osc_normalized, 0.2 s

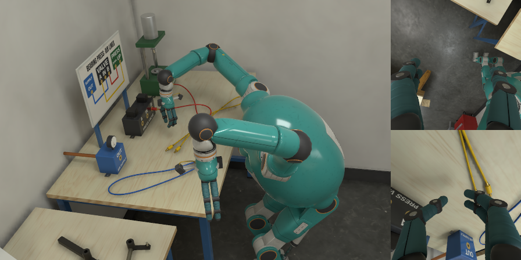R 467 -309 920, 7 4 -100, -48 88 0, 30, tips 0 -24 145, 12 23 147, -12 23 147. L 346 516 1185, 0 0 -100, 0 -100 0, 126, tips 0 75 145, 12 -74 147, -12 -74 147. Base. Camera 386 1360 1989, -2 -83 -56, -99 9 -10

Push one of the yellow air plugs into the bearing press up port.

[-0.010, 0.266, -0.088, 0.007, 0.002, 0.292, 0.51, 0.000, 0.000, 0.000, 0.000, 0.000, 0.000, 0.000, 0.000, 0.000, 0.000, 0.000, 0.000, 0.000, 0.000, 0.000, -1.00, 0.000, 0.000, 0.000, 0.000, 0.000, 0.000, 0.000, 0.000, 0.000, 0.000, 0.000, 0.000]
